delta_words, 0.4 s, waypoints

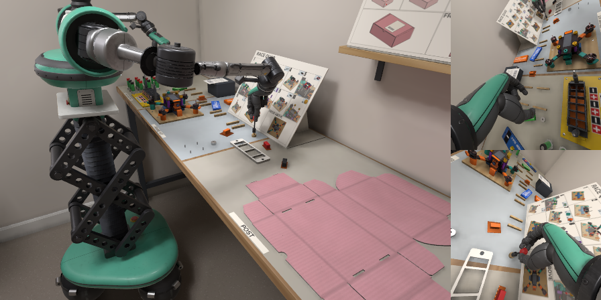R 106 410 1037, 0 100 1, -24 -1 97, 10, tips 15 33 124, 24 56 125, 7 60 125, -10 41 58, -22 41 53. L -329 309 1582, 1 100 0, -92 0 39, 21, tips 15 -22 125, 15 -72 125, 6 -44 75, -10 -40 66, -21 -39 60. Base. Camera 494, 0 47 88, 100 1 0

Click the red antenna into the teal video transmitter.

R left 50 up 40 away 40 ccw 1 close 10t501507498i499496499m499497498r500501499l500500499 L right 0 tipaway 0 open 1t500500500i500500500m500500501r500500501l500500500 B499500500
